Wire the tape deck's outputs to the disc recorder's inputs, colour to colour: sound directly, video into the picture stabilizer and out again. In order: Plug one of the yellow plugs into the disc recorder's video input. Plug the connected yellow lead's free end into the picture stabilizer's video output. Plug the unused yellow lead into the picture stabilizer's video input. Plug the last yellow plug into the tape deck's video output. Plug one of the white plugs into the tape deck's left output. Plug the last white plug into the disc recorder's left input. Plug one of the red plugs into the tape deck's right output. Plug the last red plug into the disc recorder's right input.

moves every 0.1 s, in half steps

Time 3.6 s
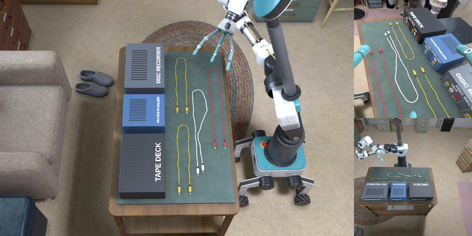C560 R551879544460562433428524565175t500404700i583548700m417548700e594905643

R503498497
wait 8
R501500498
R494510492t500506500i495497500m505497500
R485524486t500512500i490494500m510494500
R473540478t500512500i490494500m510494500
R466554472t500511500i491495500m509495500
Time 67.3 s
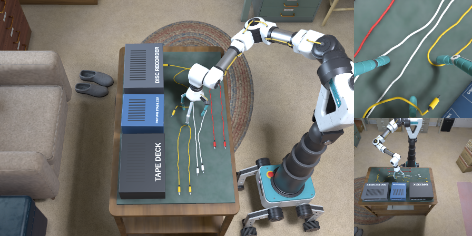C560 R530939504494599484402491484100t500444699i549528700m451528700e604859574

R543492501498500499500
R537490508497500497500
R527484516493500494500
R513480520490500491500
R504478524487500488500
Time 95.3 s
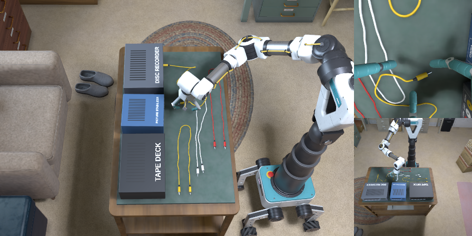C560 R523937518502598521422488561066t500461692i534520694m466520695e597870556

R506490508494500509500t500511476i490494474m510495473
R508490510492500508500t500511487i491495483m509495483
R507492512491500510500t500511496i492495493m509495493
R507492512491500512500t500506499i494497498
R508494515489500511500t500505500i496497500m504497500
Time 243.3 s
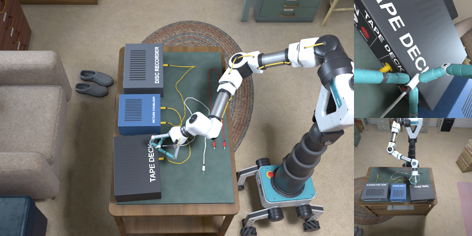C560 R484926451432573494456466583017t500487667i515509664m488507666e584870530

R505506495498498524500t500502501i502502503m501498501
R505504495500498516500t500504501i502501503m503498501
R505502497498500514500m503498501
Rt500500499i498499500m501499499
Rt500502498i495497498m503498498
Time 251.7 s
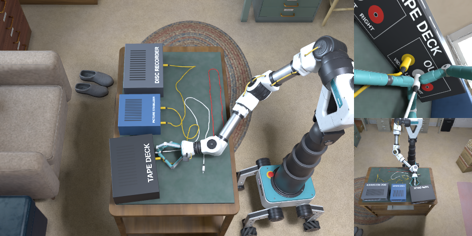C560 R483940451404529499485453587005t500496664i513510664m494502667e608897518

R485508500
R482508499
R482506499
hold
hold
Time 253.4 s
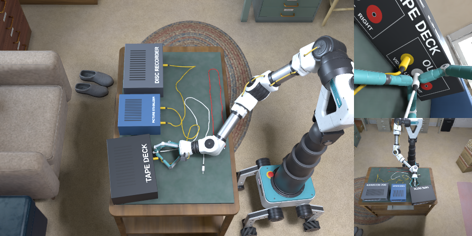C560 R480940451404529499485453587010t500491665i513508666m491504666e607897517

R505496495t500488503i504501502m492506501
R507496496t500491502m497502500
R513494497t500493502i501500500
R527492499i499500500
R541488501e516508525
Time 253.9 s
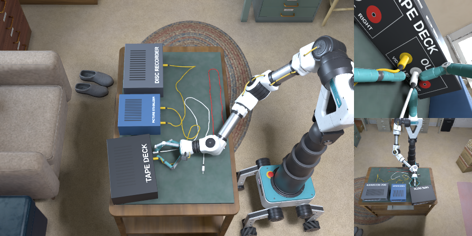C560 R482939452404530499485453587026t500479668i516509668m484509667e608897518

R547476502502502494500e516508533
R546458506501502488500t500500501
R540438505502500476500t500503500
R538428506505498466500t500504499
R528432504505494460500e476476527
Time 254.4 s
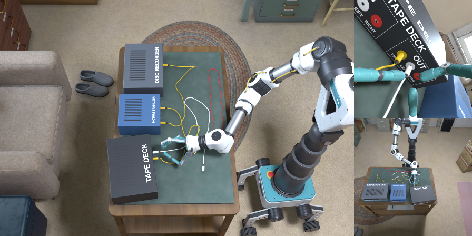C560 R489933453407537500481454587026t500479669i516509668m484509667e610898525

R520450501506490456500t500502499e463468523
R510468501504486454500
R506478500505484452500
R504482499502484453500
R502484499501486457500
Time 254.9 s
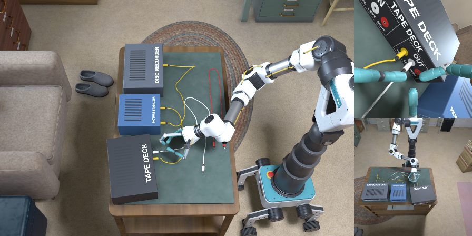C560 R493926453426566494459461582024t500482667i516509668m484509667e602891528

R502488499501488465500
R502490499501492473500
hold
R502496499500498492500
hold
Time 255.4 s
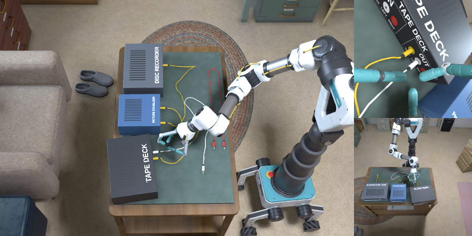C560 R495925453439579490448469579024t500482667i516509668m484509667e597887528

hold
hold
Rt500500501i501500501m500500501
Rt500491511i508504510m493504511
Rt500466526i528516526m473516526
Rt500441529i551530529m449529529
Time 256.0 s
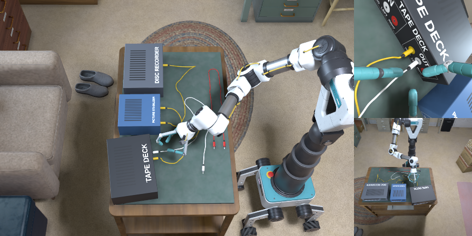C560 R495925453439579490447469579052t500467683i528516682m472516682e597886528

Rt500443518i555532518m445532518
Ri535520504
Rt500483499i514508499m486509499
Rm497502499
hold
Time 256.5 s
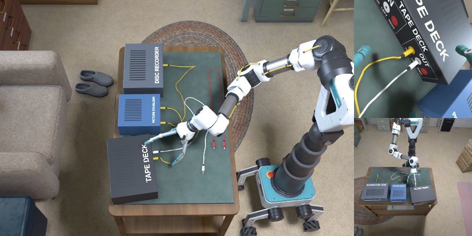C560 R495925453439579490447469579175t500405700i583548700m417548700e597886528

Rt500503500i498499500m502499500
R499506498t500509500i493496500m507496500
R495514496t500512500i490494500m510494500
R491520495t500511500i490495500m509494500
R489522495t500511500i490495500m509494500e497496495
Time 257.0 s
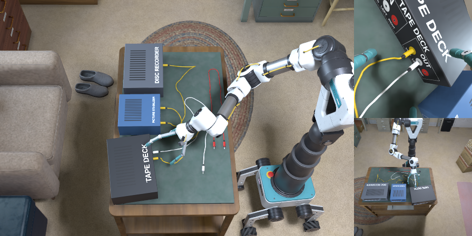C560 R493928453439579490447469579150t500419700i571541700m429541700e597887527

R488524497t500511500i490495500m509494500
R490522497t500511500i491494500m510495500
R494516498t500511500i491494500m510495500
Rt500510500i491494500m510495500
Rt500501500i497498500m502499500
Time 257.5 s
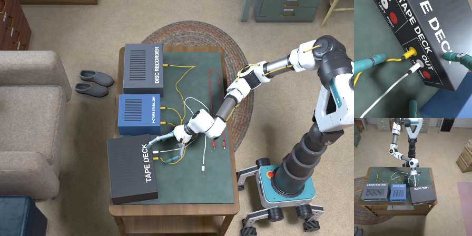C560 R491931452439578490448469579118t500437700i560535699m444532700e597887526

Rt500501500i492495501m504497501
Rm503498501
Rt500507500i487493501m508495500
hold
hold
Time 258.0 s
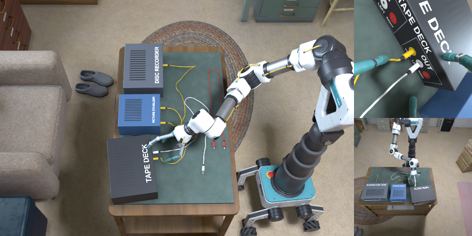C560 R491931452438578490448469579108t500442700i558534699m451528700e597887526

Rt500497499i494497500m496502499
Ri493496500
Rt500498500i492496500
Ri490495500
hold
Ri488495501
Ri488494501
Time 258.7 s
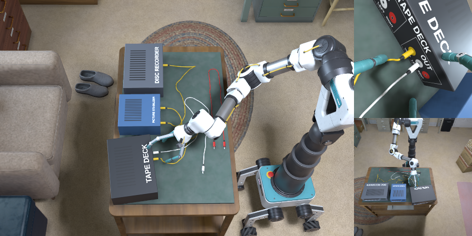C560 R491931452439578490448469579113t500439700i558533699m447530699e597887526

Ri487494501
Ri486494501
Ri485494501
Ri485493501
Ri484493501
Ri484493501
Ri483493501
hold
Ri483493501
Ri482493500
hold
Rt500502500i489496501m502499501
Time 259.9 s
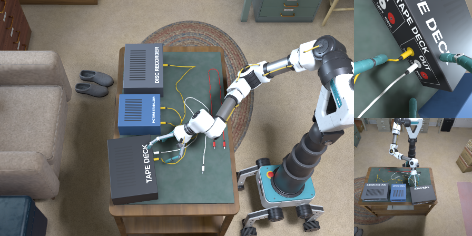C560 R491930452438578490448469579110t500439700i555531699m447530699e597887526

R502508501502502499500t500505500i497500500m505497500
R501512498501502502500i499501500
R499512496500502506500t500505500i499501500m504498500
R497512495498502508500i493497501m503498500
R497510495498500506500t500506500i487494501m508496500
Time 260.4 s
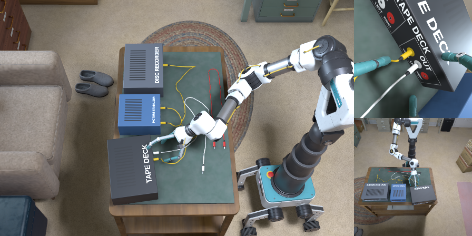C560 R491932452435576490449467580104t500446700i558532699m453527699e598888526

R497510495499500504500m507496500
hold
Rt500497500i489494501m495503500
Ri487493501
R502508499i485492501
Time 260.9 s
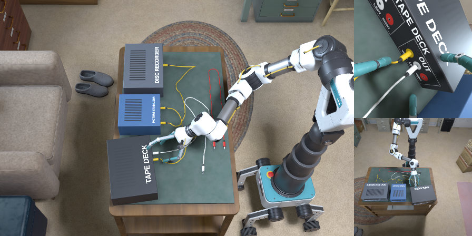C560 R490932451433573489450466580100t500447700i556532699m455526699e599888526

Ri483491501
Ri482490501
Ri480489500
Ri479489500
Ri478489500
Ri477488500
Ri476488499
Ri474487499
Ri473487499
